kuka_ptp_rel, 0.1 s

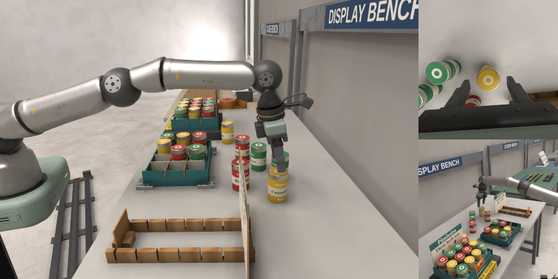R joints 11 68 -24 27 23 77 -6, 771 -220 120, 17 -5 -98, -28 -96 0, 70. Torso joints 479. Base. Camera 467 -835 449, 18 91 -36, 98 -21 -5

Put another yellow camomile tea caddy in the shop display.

PTP_REL {A1 -0.49, A2 -0.03, A3 0.10, A4 2.29, A5 0.01, A6 -2.19, A7 -0.02}
